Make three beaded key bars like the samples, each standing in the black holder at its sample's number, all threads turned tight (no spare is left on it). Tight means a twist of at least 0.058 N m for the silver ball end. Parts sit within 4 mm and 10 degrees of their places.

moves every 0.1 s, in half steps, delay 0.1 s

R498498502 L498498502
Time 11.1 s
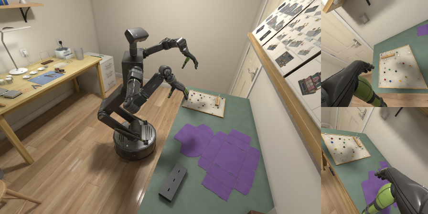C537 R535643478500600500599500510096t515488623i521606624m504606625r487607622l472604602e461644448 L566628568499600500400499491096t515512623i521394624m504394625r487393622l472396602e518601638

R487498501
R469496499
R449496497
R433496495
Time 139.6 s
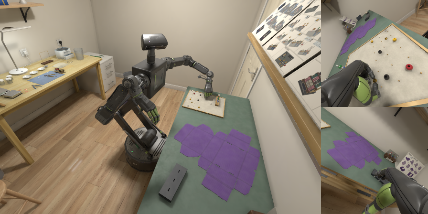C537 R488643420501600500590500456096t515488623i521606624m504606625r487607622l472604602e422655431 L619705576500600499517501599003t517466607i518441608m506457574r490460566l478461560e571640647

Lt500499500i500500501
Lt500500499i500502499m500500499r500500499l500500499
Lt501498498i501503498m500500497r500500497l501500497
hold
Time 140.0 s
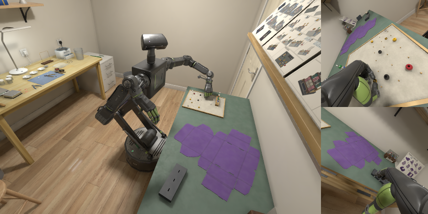C537 R488643421501600500590500456096t515488623i521606624m504606625r487607622l472604602e422655431 L619705576500600499517501599001t518466606i519442607m506456572r490460564l479461558e571640647

Li501503499m500500497r500500497l501499497
Lt500497499i500503500m500500497r500500497
Lm500500497r500500497l500500498
Lm500500497r500500497l500500498
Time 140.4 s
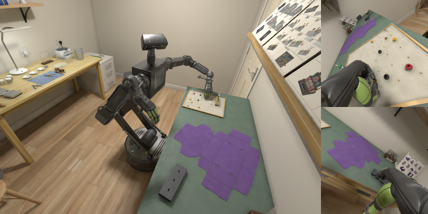C537 R488643421501600500590500456096t515488623i521606624m504606625r487607622l472604602e422655431 L618705576500600499517501599001t518466606i519443607m506456569r491460561l479460555e571640647

L500500502m500500497l500500498
L500494502
L502482500m500499498r499499499l500499499
L505466495500498500500i501504499m500499498l500499499e502484500
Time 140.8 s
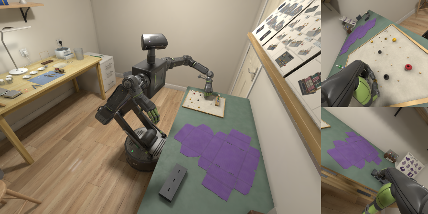C537 R489643421500600500590500456096t515488623i521606624m504606625r487607622l472604602e422655431 L619703576500600500517500599001t518466606i518443608m506456566r490460559l479459553e571640647

L511452486500494500500
L527448463500486500500t501496499i501504498r500499499
L542450440500478500500
L553450426500472500500
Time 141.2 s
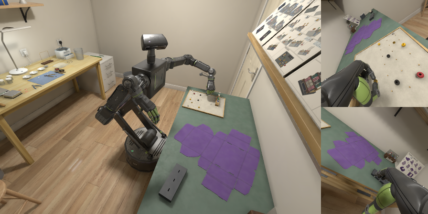C537 R488643421501600500590500456096t515488623i521606624m504606625r487607622l472604602e422655431 L624694569500600500507500600001t518466607i519444608m506455564r490459558l478459553e575637643

L556450424500472500500
L554450424500472500500
L551450427500472498500e535480442
L544460438500476498500e530478447
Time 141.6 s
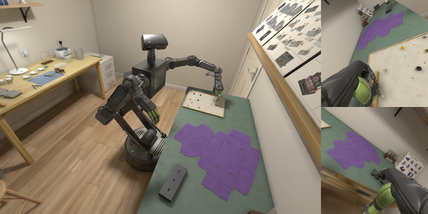C537 R489643420500600500590500456096t515488623i521606624m504606625r487607622l472604602e422655431 L636683552499600500486500599001t518466607i519444608m506455564r490459558l478459552e583634630

L535474452498482498500e522484458
L521494472498490500500
L508506490
L502510500
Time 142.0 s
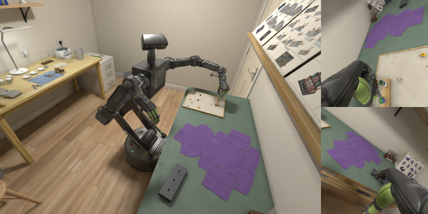C537 R489643420500600500590500456096t515488623i521606624m504606625r487607622l472604602e422655431 L641681545499600500478500598001t518466607i519444608m506455564r490459558l478459552e586633624

L499502504500500498500
hold
hold
hold
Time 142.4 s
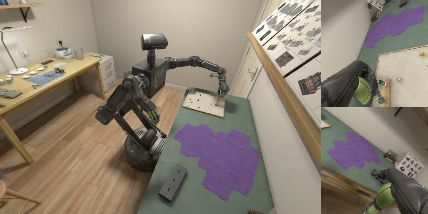C537 R489643420500600500590500456096t515488623i521606624m504606625r487607622l472604602e422655431 L641682545500600500478500597001t518466607i519444608m506455564r490459558l478459552e586633624

L500508498
L501518496
L500522498
L500516500
hold
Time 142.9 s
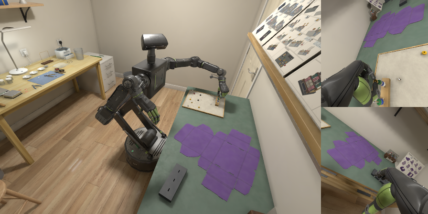C537 R489643420500600500590500456096t515488623i521606624m504606625r487607622l472604602e422655431 L641685545500600500478500598001t518466607i519444608m506455564r490459558l478459552e587635623

L498500502
hold
hold
L500506502
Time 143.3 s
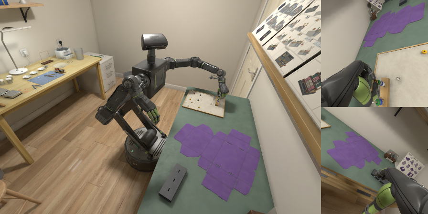C537 R489643420500600500590500456096t515488623i521606624m504606625r487607622l472604602e422655431 L641686545500600500478500598001t518466607i519444608m506455564r490459558l478459552e587635623

L500512502
L500510500
L500502500
hold
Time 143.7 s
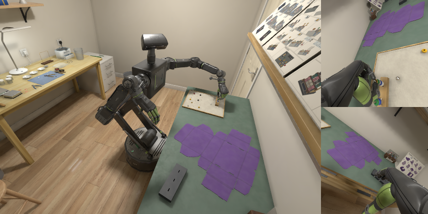C537 R489643420500600500590500456096t515488623i521606624m504606625r487607622l472604602e422655431 L641688544500600500478500597001t518466607i519444608m506455564r490459558l478459552e587636623

hold
Lt500498499i500502499
Lt500499500i500501500
Lt500502500i500498500
Lt500505501i500495500
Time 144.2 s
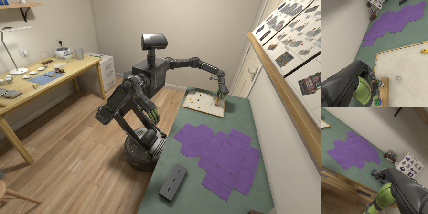C537 R489643420500600500590500456096t515488623i521606624m504606625r487607622l472604602e422655431 L641688544500600500478500598001t518466607i519443608m506455564r490459558l478459552e587636623

Lt500508500i499490500m500501502r500500502l500500502
Lt500505500i499493500m500501505l500500503
Lt500502499m500500506r500502504l500501503
Lm500500506r500502504l500500503
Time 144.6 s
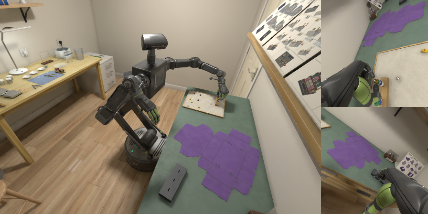C537 R489643420500600500590500456096t515488623i521606624m504606625r487607622l472604602e422655431 L641688544500600500478500598012t518473607i518435608m506456568r490459560l478459555e587636623

L498488502t500499500m500500505l500500502
L493468503r500500502l500500502
L471464502500506500500r500500502
L436482504500516500500
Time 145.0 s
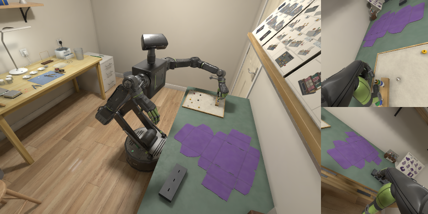C537 R489643420500600500590500456096t515488623i521606624m504606625r487607622l472604602e422655431 L638683544500600500479500598012t518472607i518434608m506456574r490461564l478460558e586634625

L409504504500524500500r500499501l501501501e480494543
L396518508500528500500r500499501l501501502
L390522506500528502500l500501501
L386524505500528502500l500501501
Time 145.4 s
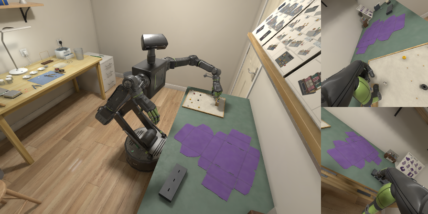C537 R488643420500600500590500456096t515488623i521606624m504606625r487607622l472604602e422655431 L621685545501600500496500600011t518472607i518434608m506456574r490460566l479461559e581634634

L389524504500530502500
L390524504500530502500
L394524505500528502500
L405520505500524500500e489498514
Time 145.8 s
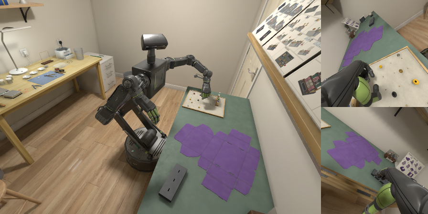C537 R488643420500600500590500456096t515488623i521606624m504606625r487607622l472604602e422655431 L594691546500600500519500598011t518472607i518434608m506456574r490460566l478461560e577636640

L428514502500518500500e492498510
Re504502499 L452510502500512502500
L475506503500508502500
hold
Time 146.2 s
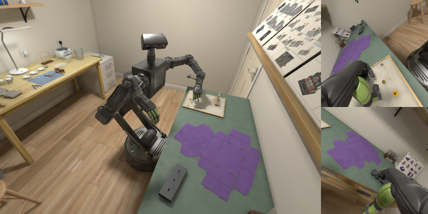C537 R488643421501600500590500456096t515488623i521606624m504606625r487607622l472604602e423656431 L583694547500600500528500596011t518472607i518434608m506456574r490460566l478461560e575637642

L498498500
hold
hold
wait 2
L502518500
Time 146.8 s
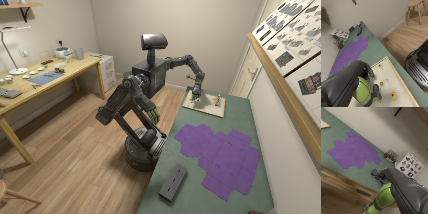C537 R488643420501600500590500456096t515488623i521606624m504606625r487607622l472604602e423655431 L582694547500600500529500596011t518472607i518434608m506456574r490460566l478461560e575637642

L502538500
L502546500
L502542502e503506495
L502532502
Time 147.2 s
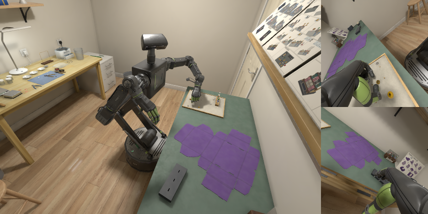C537 R488643421501600500590500456096t515488623i521606624m504606625r487607622l472604602e423655431 L582703547500600500529500596011t518472607i518434608m506456574r490460566l478461560e576639641

L502520500
L500512502
L500504502
Lt499500500i499499501
